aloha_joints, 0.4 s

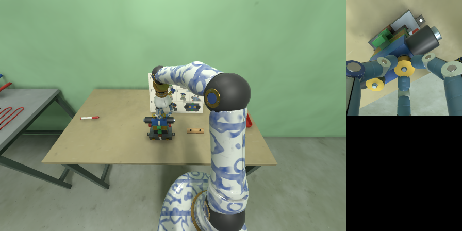R joints -5 27 28 90 -13 66 -169, 499 207 204, 0 0 -100, -91 -41 0, 22, tips 0 -19 146, 16 9 146, -17 9 146. Torso joints 569. Base. Head 0 48. Camera 19 151 732, 67 0 -74, 0 -100 0
[-0.088, 0.474, 0.482, 1.571, -0.234, 1.149, -2.943, 0.15, 0.000, -0.019, 0.146, 0.016, 0.009, 0.146, -0.017, 0.009, 0.146, 0.569, 0.000, 0.000, 0.000, 0.001, 0.839]

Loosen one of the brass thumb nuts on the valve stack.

[0.283, 0.675, 1.092, 1.574, -0.615, 1.270, -3.014, 0.05, 0.000, -0.014, 0.144, 0.010, 0.006, 0.143, -0.010, 0.005, 0.143, 0.569, 0.000, 0.000, 0.000, 0.002, 0.839]
